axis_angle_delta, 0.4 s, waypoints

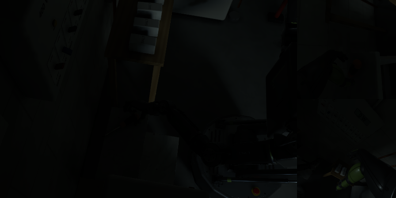R 405 -134 1300, 0 0 -100, 100 0 0, 96, tips 15 -12 123, 21 106 124, 4 106 125, -13 107 122, -28 104 102. L 630 13 546, 45 41 -79, -69 73 -2, 71, tips 15 -4 125, 23 -90 125, 6 -90 125, -10 -40 63, -22 -40 59. Camera 542 636 1931, 1 -47 -88, -99 -15 7

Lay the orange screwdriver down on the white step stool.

right position: 0.0 0.0 0.0; rotation: -0.54 -0.84 0.03 0.1
left position: -1.8 -1.6 6.2; rotation: 0.53 0.83 -0.17 0.1; gripper: 7.3; thumb: 0.0 0.1 0.0; index: 0.0 -0.1 0.0; middle: 0.0 -0.1 0.0; ring: 0.0 0.0 0.3; little: 0.0 0.0 0.1
